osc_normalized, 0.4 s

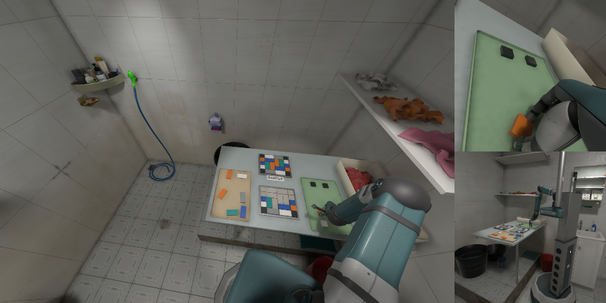R 583 -105 881, 4 5 -100, 95 -31 2, 16, tips 15 25 125, 15 69 126, 6 44 68. Base. Camera 8 213 1790, 58 34 -74, 50 -86 0

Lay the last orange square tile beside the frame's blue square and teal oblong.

[-0.023, 0.110, 0.175, 0.008, 0.024, 0.044, 0.98, 0.000, 0.000, 0.000, 0.000, 0.000, 0.000, 0.000, 0.000, 0.000, 0.000, 0.000, 0.000]
